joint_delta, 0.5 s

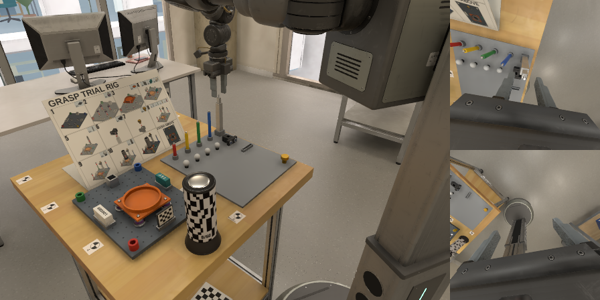R joints 134 35 -89 141 -76 42 -159, 330 -202 489, 0 0 -100, 0 -100 0, 110. L joints 93 27 -112 77 -70 7 -10, 597 263 192, 0 0 -100, 48 -88 0, 42. Torso joints 944. Base. Camera -428 604 601, 80 -28 -53, -34 -94 -1

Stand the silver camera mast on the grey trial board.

R500500500501500500501500 L444487489458543475478500 B500500500
